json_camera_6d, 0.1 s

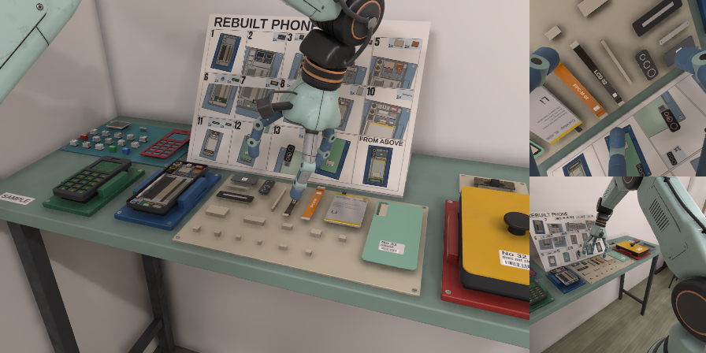R 41 -17 707, -25 79 56, -11 -60 79, 110, tips 0 -64 147, 54 31 147, -54 31 147. Camera 397, -2 -88 -48
{"arm": {"position": [0.041, -0.017, 0.707], "rotation": [-0.961, -0.139, -0.238, -0.110, -0.598, 0.794], "gripper": 0.110, "thumb": [0.000, -0.064, 0.147], "index": [0.054, 0.031, 0.147], "middle": [-0.054, 0.031, 0.147]}}

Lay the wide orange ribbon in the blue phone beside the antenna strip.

{"arm": {"position": [0.052, -0.016, 0.706], "rotation": [-0.956, -0.131, -0.262, -0.133, -0.606, 0.785], "gripper": 0.111, "thumb": [0.000, -0.064, 0.147], "index": [0.055, 0.032, 0.147], "middle": [-0.055, 0.031, 0.147]}}
